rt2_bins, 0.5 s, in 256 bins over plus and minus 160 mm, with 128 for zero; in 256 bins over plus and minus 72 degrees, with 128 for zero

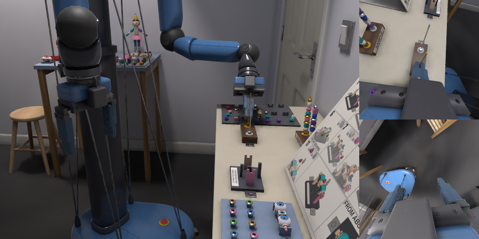R 373 -410 132, 0 0 -100, 0 -100 0, 94. L 485 103 58, 33 -56 -76, -86 -51 0, 1. Base. Camera 887 -777 403, -57 74 -36, 79 61 -1

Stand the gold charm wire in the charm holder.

0 128 128 128 128 128 128 0 127 131 123 122 124 128 255 128 128 128
